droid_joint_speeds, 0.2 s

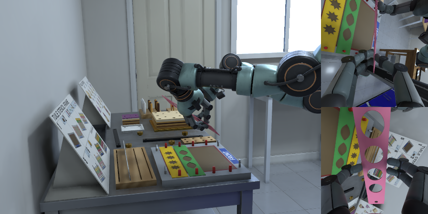R joints 19 -6 100 14 -78 -44, 644 -125 207, 63 34 -70, 45 58 68, 50, tips 0 -34 132, 12 33 132, -12 33 132. L joints 54 -12 40 37 -107 55, 579 -24 202, -34 -62 -71, -67 -38 64, 0, tips 0 6 145, 12 -7 146, -12 -6 146. Torso joints 849. Base. Camera 516 948 450, 20 -96 -20, -98 -20 -3

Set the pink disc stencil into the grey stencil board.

[0.02, -0.01, -0.03, -0.01, 0.01, 0.00, 0.60, 0.000, 0.000, 0.000, 0.000, 0.000, 0.000, 0.000, 0.000, 0.000, 0.01, 0.01, -0.02, 0.00, 0.01, -0.01, 1.00, 0.000, 0.000, 0.000, 0.000, 0.000, 0.000, 0.000, 0.000, 0.000, 0.000, 0.000, 0.000, 0.00]
